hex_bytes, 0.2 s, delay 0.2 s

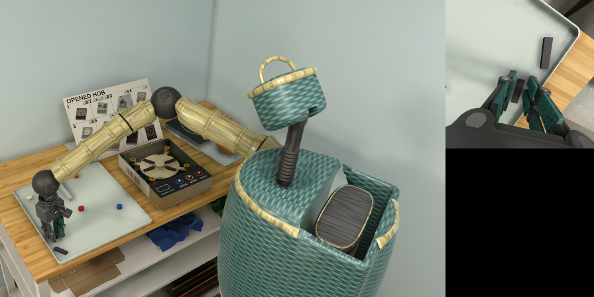R -484 1205 1130, 1 100 0, -61 0 -80, 24. Base. Camera 1233, 6 57 82, 100 -10 0

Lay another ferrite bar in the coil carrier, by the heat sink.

800800800800800800EA1800800800
